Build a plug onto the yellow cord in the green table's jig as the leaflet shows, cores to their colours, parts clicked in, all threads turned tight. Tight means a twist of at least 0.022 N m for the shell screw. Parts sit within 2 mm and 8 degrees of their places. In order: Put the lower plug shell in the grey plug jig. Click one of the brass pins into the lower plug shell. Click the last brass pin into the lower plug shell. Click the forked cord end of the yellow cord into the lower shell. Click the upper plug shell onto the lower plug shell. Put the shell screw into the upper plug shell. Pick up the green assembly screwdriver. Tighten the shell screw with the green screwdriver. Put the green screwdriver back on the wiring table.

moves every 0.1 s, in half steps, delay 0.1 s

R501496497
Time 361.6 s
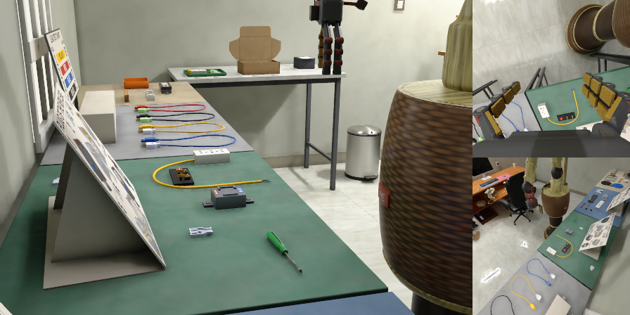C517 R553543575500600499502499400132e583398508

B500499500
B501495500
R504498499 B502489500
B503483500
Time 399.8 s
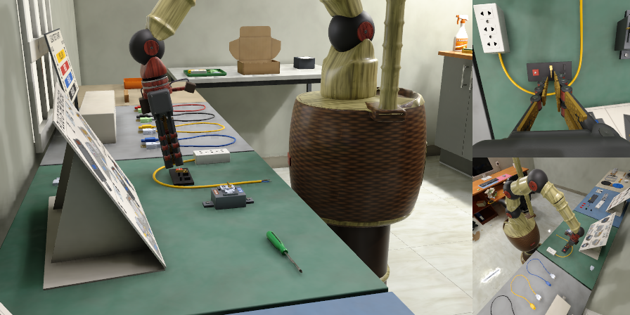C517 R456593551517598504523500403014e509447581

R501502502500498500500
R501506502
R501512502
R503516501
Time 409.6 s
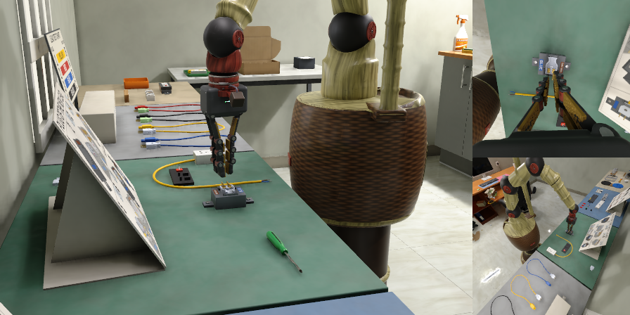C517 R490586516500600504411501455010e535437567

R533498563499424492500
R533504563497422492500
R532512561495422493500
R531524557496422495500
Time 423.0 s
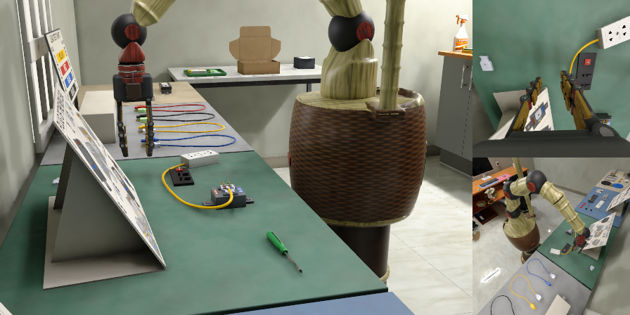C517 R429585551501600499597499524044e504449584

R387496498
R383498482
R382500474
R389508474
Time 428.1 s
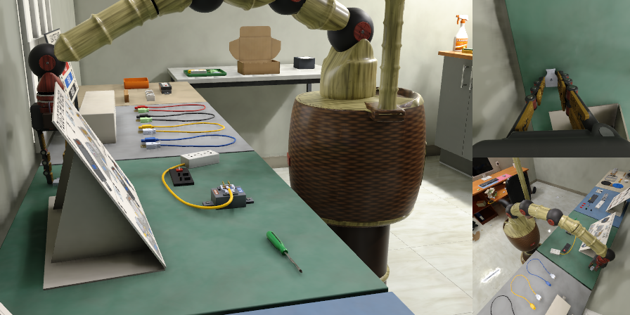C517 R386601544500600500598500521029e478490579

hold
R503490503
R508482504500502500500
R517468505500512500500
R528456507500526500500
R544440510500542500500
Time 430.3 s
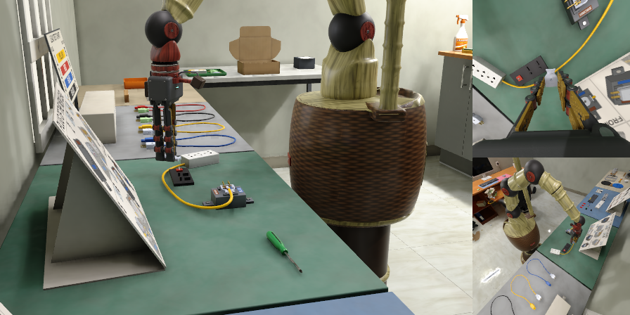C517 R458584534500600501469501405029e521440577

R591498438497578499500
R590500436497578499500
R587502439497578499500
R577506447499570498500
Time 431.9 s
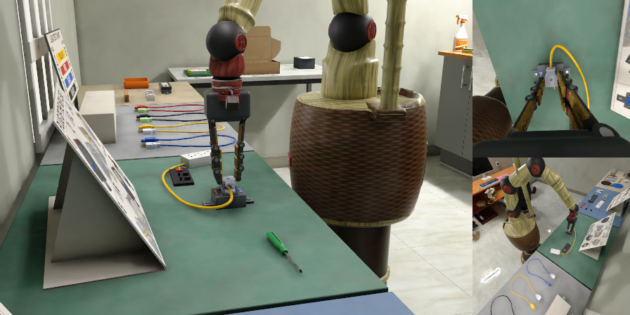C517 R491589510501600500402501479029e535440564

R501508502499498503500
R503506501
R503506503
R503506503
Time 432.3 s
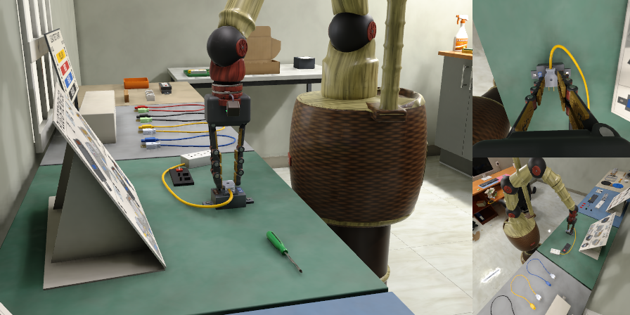C517 R491591510500600500402500479029e535441563

hold
R503506501
hold
hold
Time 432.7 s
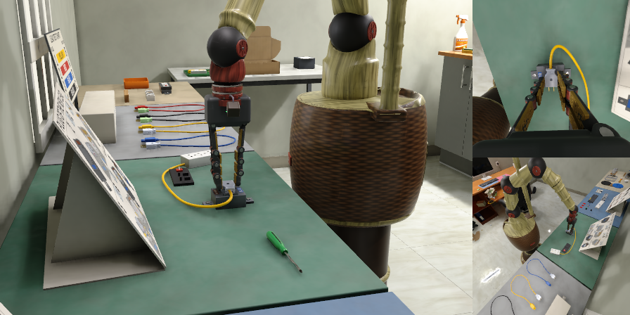C517 R491591510500600500402500479029e534441563

R503502503
R503498503500500500510
R503498503500500500507
hold
hold
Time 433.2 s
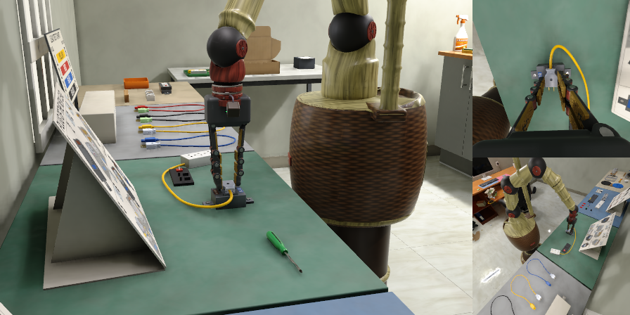C517 R491591510500600500402500479031e535441563

hold
hold
R501494502
R501488502
R501482502
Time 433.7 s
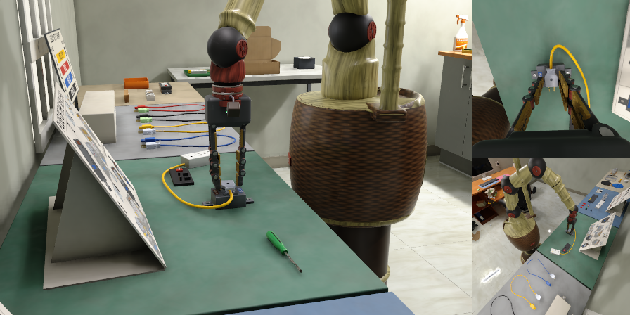C517 R491591510500600500402500479036e535441563

R503482501
R504488499
hold
R502496499
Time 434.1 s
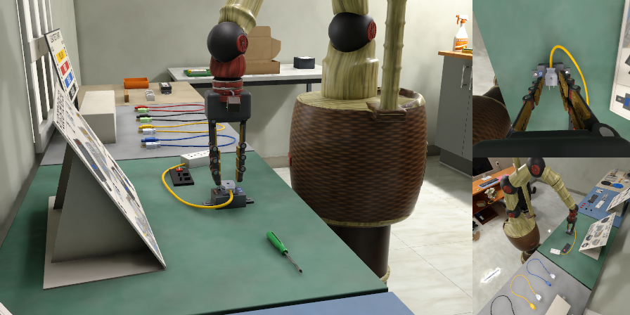C517 R491589510500600500402500479036e535440564

hold
R503496501498500501476
hold
hold
hold
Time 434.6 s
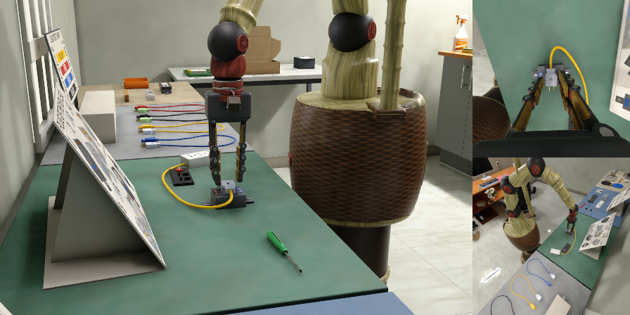C517 R492589510499600500402499479036e536440564

hold
hold
hold
hold
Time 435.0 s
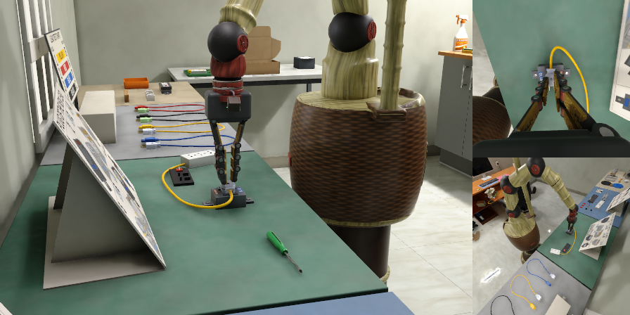C517 R492589510500600500402499479012e536440564

R501498504
R501504504
R503508501
R503508501
R503510501
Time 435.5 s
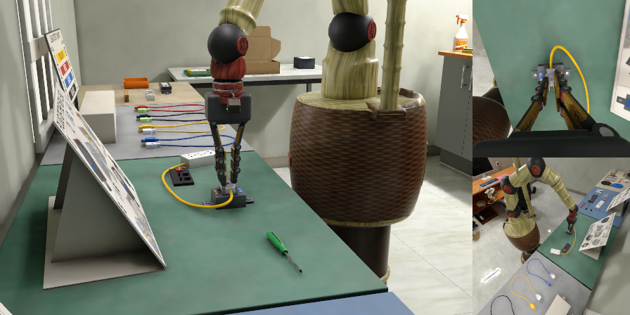C517 R491590510500600500402499479012e535441564

R503514501
R503516503
hold
hold
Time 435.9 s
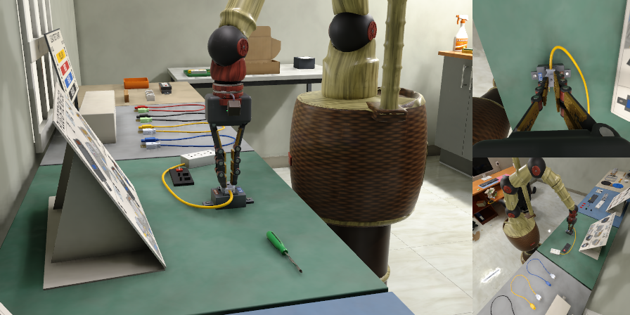C517 R491591510499600499402499479012e535441563

R503508503
R503502503499500498528
R503492503
R503482503
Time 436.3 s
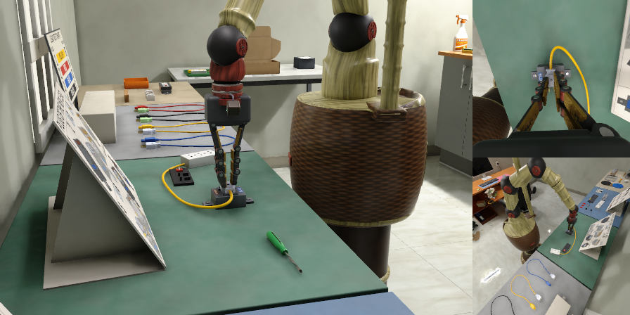C517 R491591510500600500402500479012e535441563

R503476503
R503472503
R501476504
R501478502
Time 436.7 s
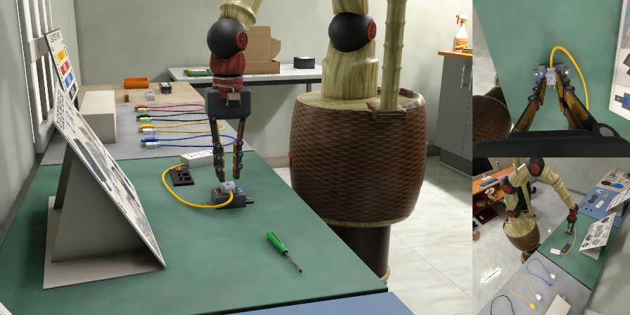C517 R492587510500600499402500479026e536439565

R501484502
R503486501
R503490501
hold
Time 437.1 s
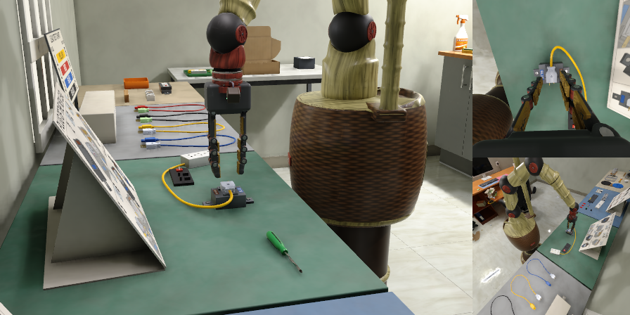C517 R492584510500600499402500479040e537438566

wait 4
R501496502
hold
hold
R501498502
hold
R501496504500500500474
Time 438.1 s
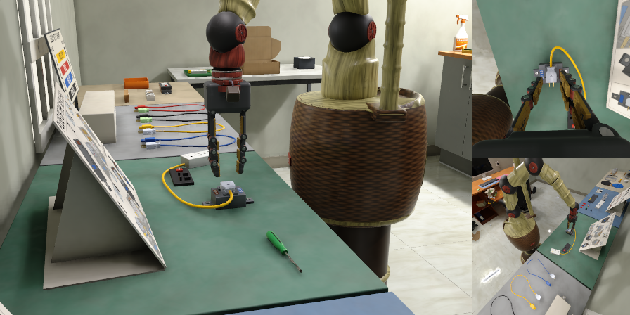C517 R491584510500600499402500479040e537438566

R496496512
R488496526
R476498547
R465498563501500502500
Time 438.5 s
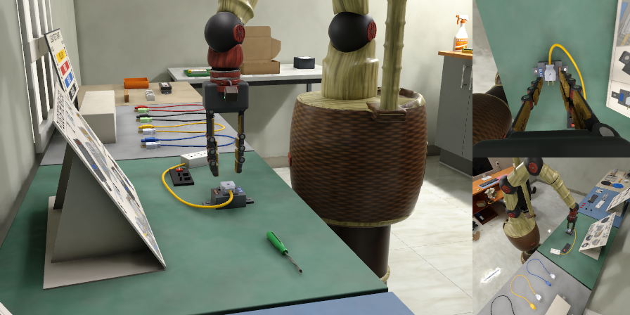C517 R490584512500600500402500478038e536437567

R455500582
R448500593
R445500596
R445500596
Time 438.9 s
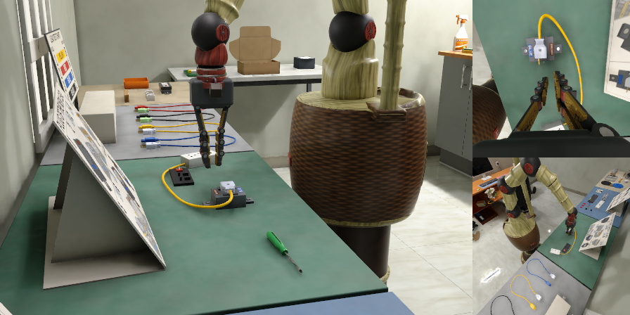C517 R481585527500600499402500478014e532436575

R445500596503500501500
R445500596
R447506595
R450514592
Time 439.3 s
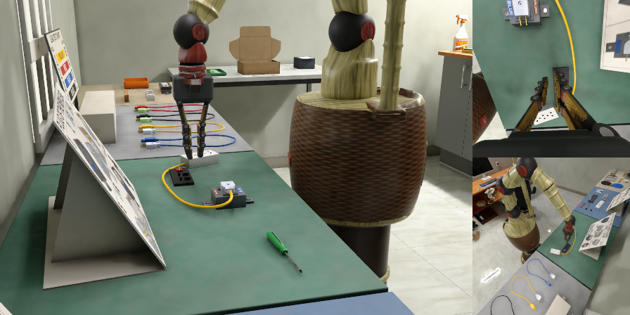C517 R468585549500600499402500479014e525436586

R456522579
R465526563
R477524542
R486518526
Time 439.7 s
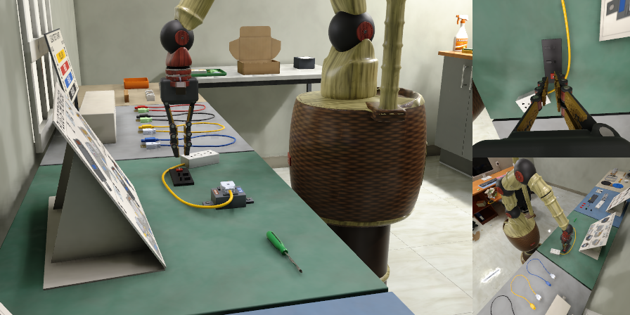C517 R459590563500600499402500479014e520438590

R495510515
hold
hold
hold
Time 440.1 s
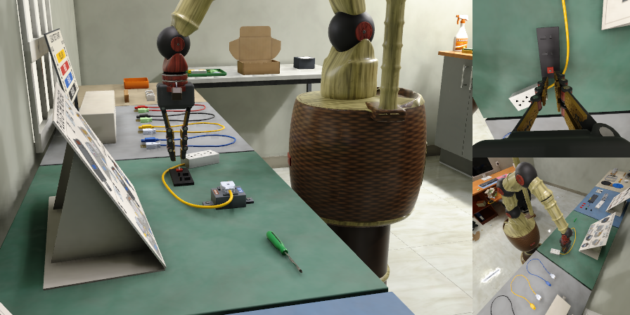C517 R457593566500600500402500479014e517440591

R504500499
R504504494
R507510489
R507514489
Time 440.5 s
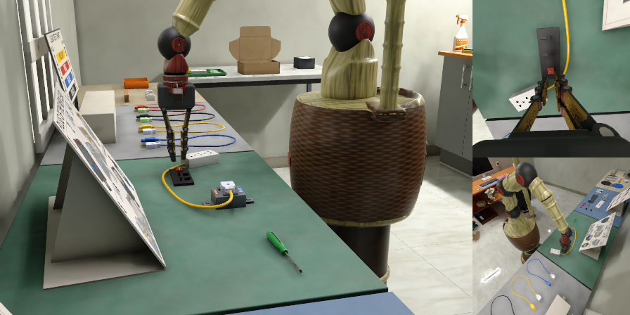C517 R458593566500600500402500479014e517440591

R506516492
R505514496
R502508499
R503504501
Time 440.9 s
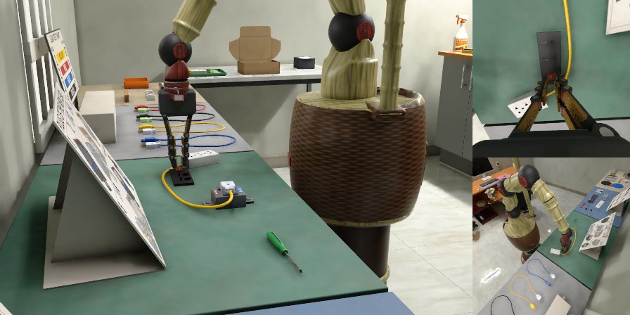C517 R459598563500600500402500478014e515443588

hold
hold
R501496502500500500486
hold
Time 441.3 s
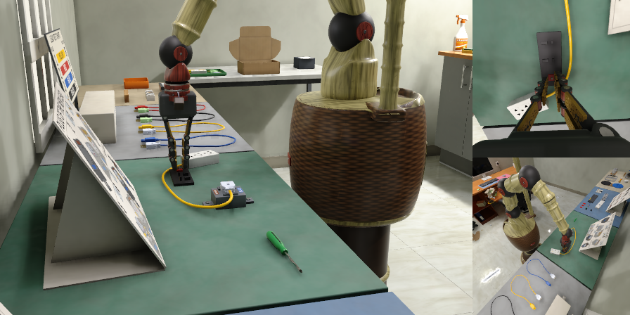C517 R459598563500600500402500479014e515443588

hold
hold
hold
hold
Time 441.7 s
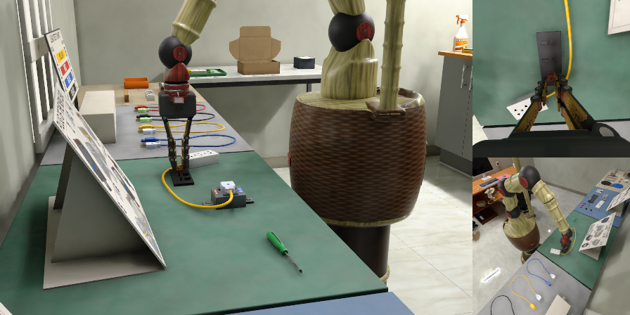C517 R458598563500600500402500479013e515443588

hold
hold
hold
hold
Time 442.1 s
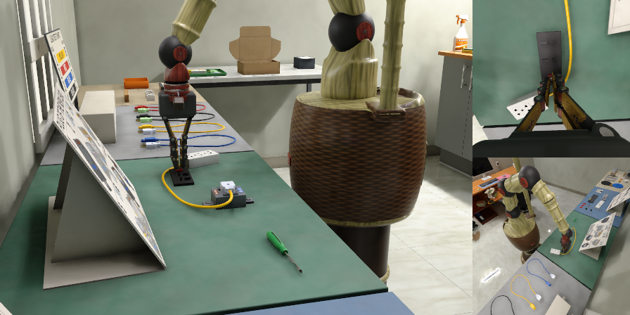C517 R458598563500600500402500479004e515443588

hold
hold
R503490501
R504482499
R507468491
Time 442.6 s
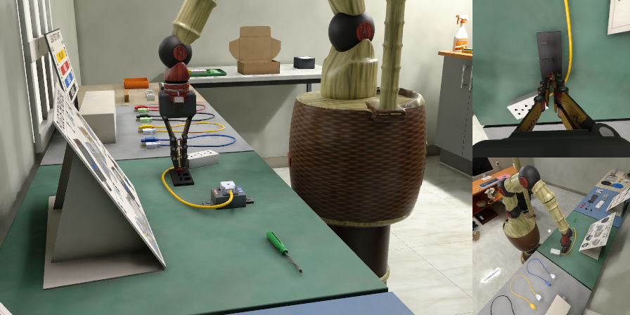C517 R459597563500600500402500479004e516442589

R516456479
R527448463
R538448446
R550456427
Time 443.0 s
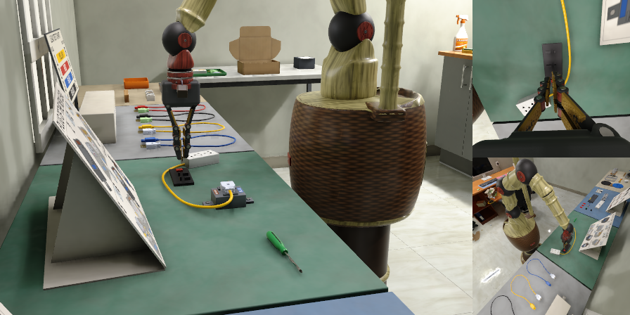C517 R462589557499600500402499479004e521438588

R558466412
R563482401
R566492398
R568498397
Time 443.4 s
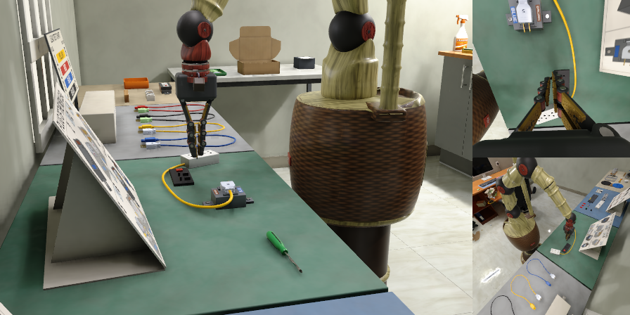C517 R474583539499600501402500479004e529435581

R566500400
R560504411
R550508427
R535508449
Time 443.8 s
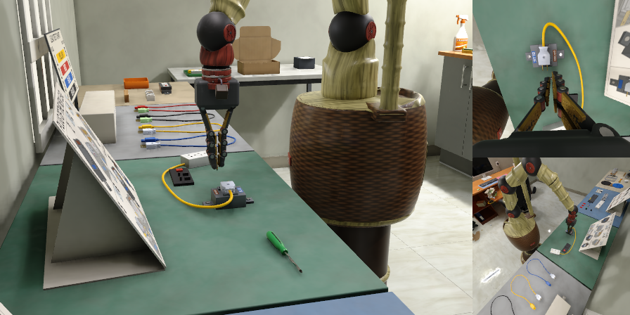C517 R486584519499600502402500478004e535436571

R523506469
R512504485
hold
hold
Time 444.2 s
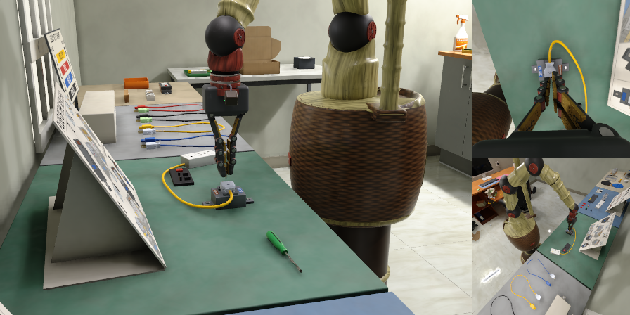C517 R490586512500600501402500479004e536438566

hold
R504498501
R506502498
R507506495498500501500
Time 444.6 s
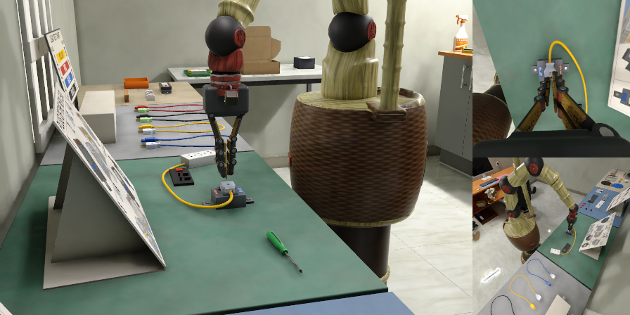C517 R491587512500600501402500479004e536438566

R506508494
R505508496
R504506499
R503504501
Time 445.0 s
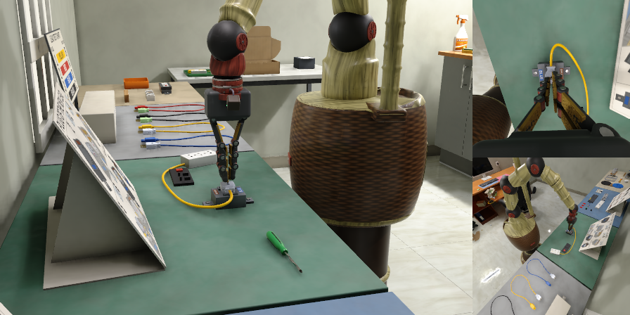C517 R491589511500600500402500479004e535440565

R501504504
R501504504
hold
R503500501
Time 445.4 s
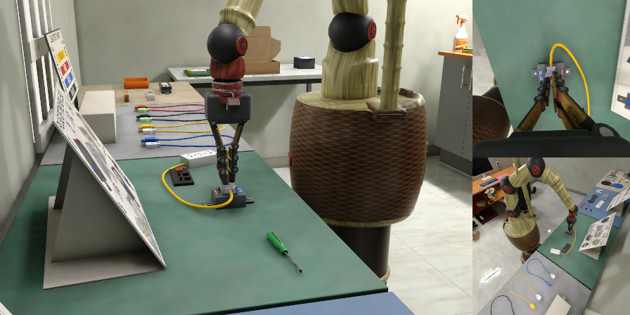C517 R491590511500600500402500479004e535440564

R503502501
hold
hold
R503500501
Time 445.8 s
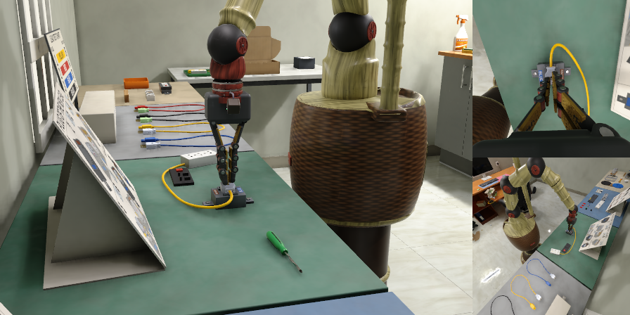C517 R491590511500600500402499479004e535440564

R503498501
hold
hold
R501498502
hold
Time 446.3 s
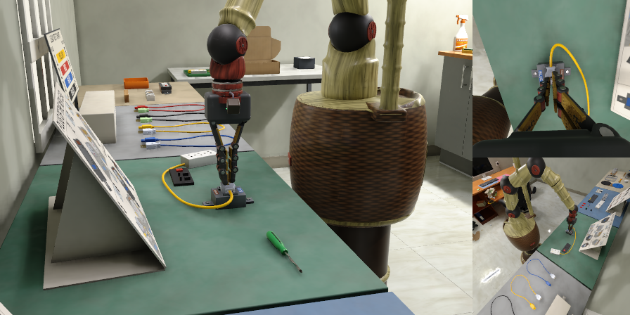C517 R491590511500600500402500479004e535440564

R501498504
hold
hold
R504498505
hold
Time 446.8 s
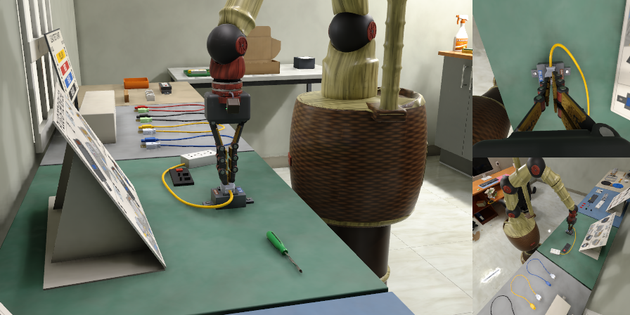C517 R491590511500600500402500479004e535440564

hold
R505498502
hold
R504498501
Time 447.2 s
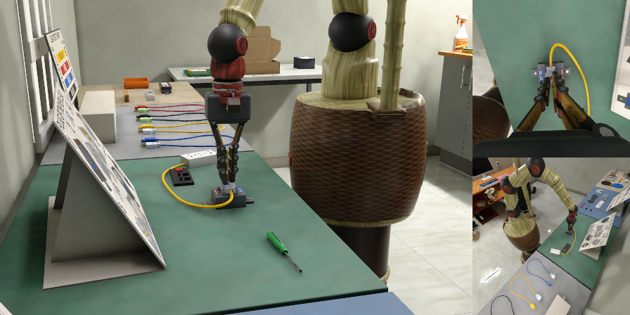C517 R491590511500600499402499479004e535440565

R502498499
hold
R500498500
hold
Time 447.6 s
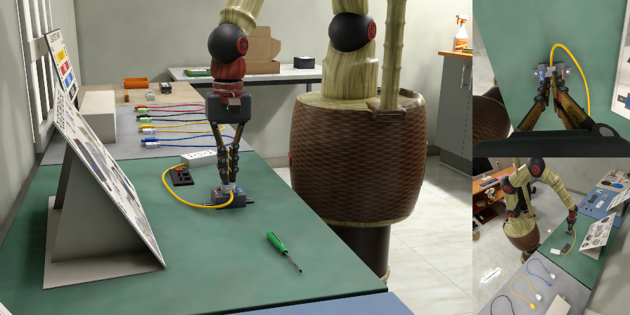C517 R492590511500600500402500479004e535440564

R501500502
hold
R501502502
hold
